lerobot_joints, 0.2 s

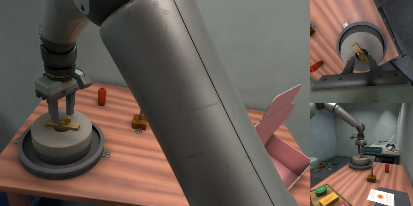R joints -61 39 -26 91 20 55 148, 451 389 930, 0 0 -100, -87 49 0, 40. Torso joints 508. Camera -54 196 1363, 82 -7 -56, 4 -98 18
{"j1.pos": -61.5, "j2.pos": 39.1, "j3.pos": -26.1, "j4.pos": 90.7, "j5.pos": 19.6, "j6.pos": 55.0, "j7.pos": 148.1, "grip.pos": 37, "t1.pos": 507.6}

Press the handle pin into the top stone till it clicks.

{"j1.pos": -59.2, "j2.pos": 37.3, "j3.pos": -25.2, "j4.pos": 90.4, "j5.pos": 18.0, "j6.pos": 56.4, "j7.pos": 141.7, "grip.pos": 37, "t1.pos": 507.6}
